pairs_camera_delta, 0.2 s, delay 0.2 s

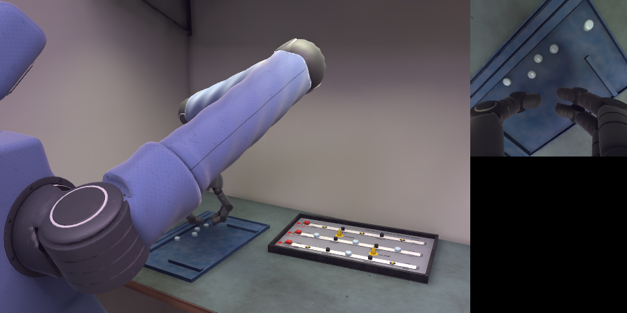R -87 207 1470, 4 97 25, 98 -8 18, 22, tips 0 -23 159, 15 21 160, -15 22 160. Base. Camera 635, -3 -97 -26

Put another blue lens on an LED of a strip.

position x=-42 y=+22 z=+23 rotation rx=+0.3 ry=-1.7 rz=-0.5 thumb thumb_x=+0 thumb_y=+0 thumb_z=+0 index index_x=+0 index_y=+0 index_z=+0 middle middle_x=+0 middle_y=+0 middle_z=+0 | base forward=+0 left=+0 turn_left=+0.0
